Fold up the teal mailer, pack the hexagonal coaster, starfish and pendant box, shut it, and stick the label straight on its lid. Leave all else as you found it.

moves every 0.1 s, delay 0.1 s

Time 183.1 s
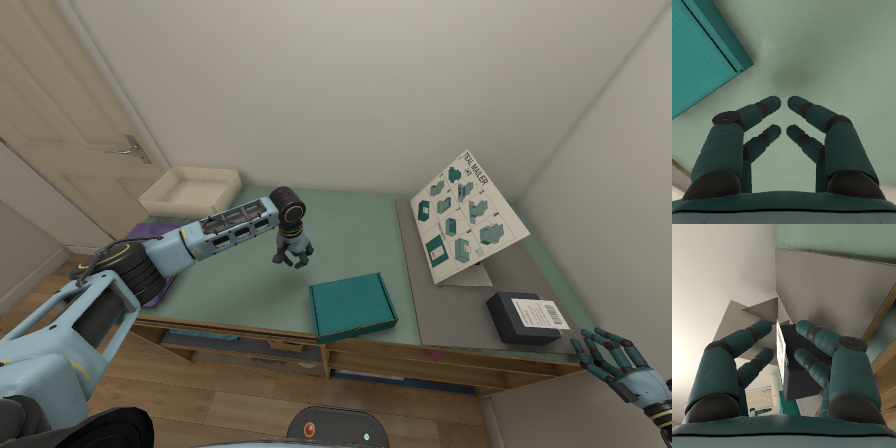C546 R656648296489521597502598479024t519480631i519520631m481520631r481480631e625570234 L470639347496600502405496532006t519511631i519489631m481489631r481511631e413579297

R493501518
hold
hold
hold
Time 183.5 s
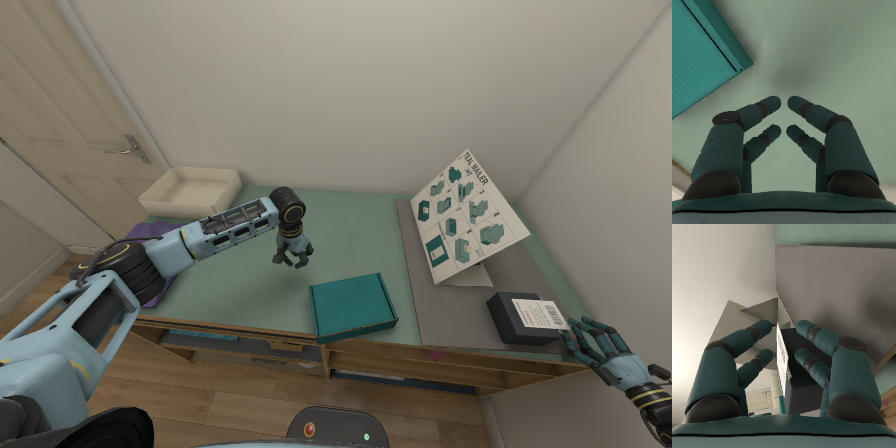C546 R654649302489521597502598479024t519480631i519520631m481520631r481480631e624571235 L470639347496600502405496532006t519511631i519489631m481489631r481511631e413579297

hold
hold
R497500501t500504500i500496500m500496500r500504500
R495500502
R495500502t500504500m500496500r500504500
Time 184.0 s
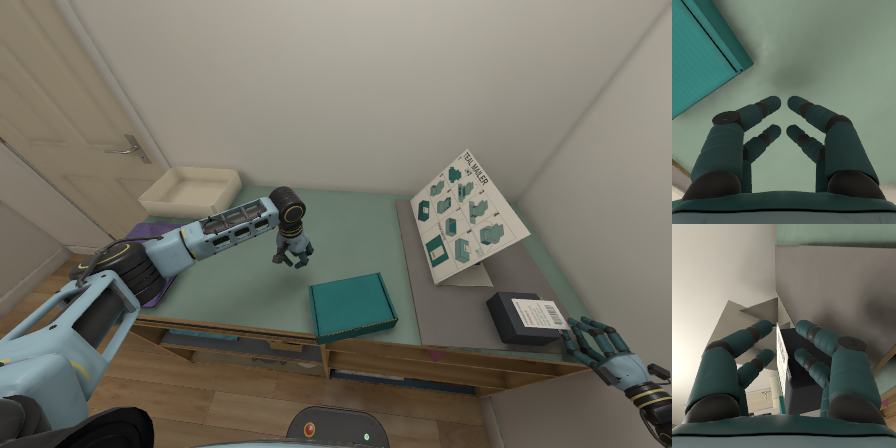C546 R654649302489521597502598479021t519482631i519519631m481519631r481481631e624571236 L470639347496600502405496532006t519511631i519489631m481489631r481511631e413579297

Rt500504500i500496500m500496500r500504500
Rt500504500i500496500m500496500r500504500
Rt500504500m500496500r500504500
Rt500504500i500496500m500496500r500504500
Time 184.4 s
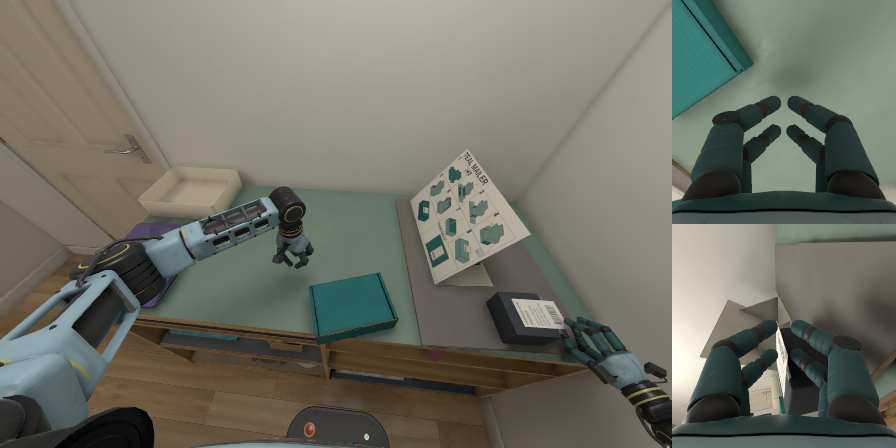C546 R653649303489521597502598479012t519487631i519514631m481514631r481486631e625570236 L470639347496600502405496532006t519511631i519489631m481489631r481511631e413579297

Rt500504500i500496500m500496500r500504500
Rt500505500i500496500m500496500r500504500
Rt500505500i500496500m500496500r500504500
Rt500505500i500496500m500496500r500504500
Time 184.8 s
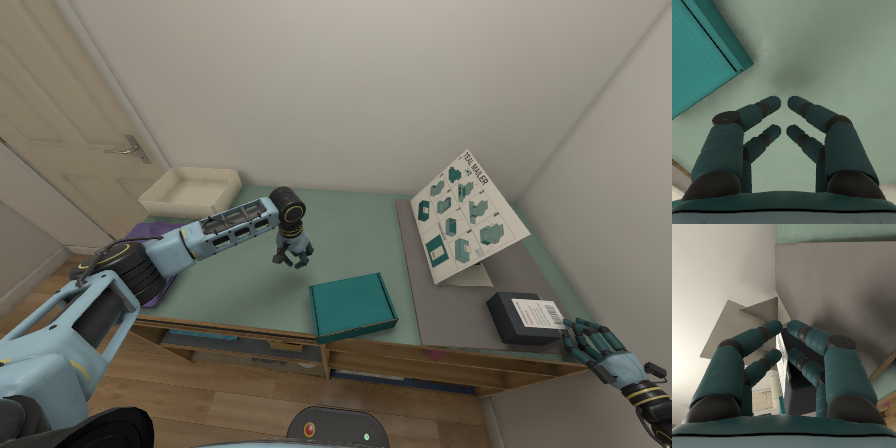C546 R653649303489521597502598479003t519492631i519510631m481510631r481490631e624570236 L470639347496600502405496532006t519511631i519489631m481489631r481511631e413579297

R499497499i500496500m500496500r500504500
R498488499i500496500m500498500r500502500
R496476500i500499500
R493464500t500503498i500496498m500495498r500505498
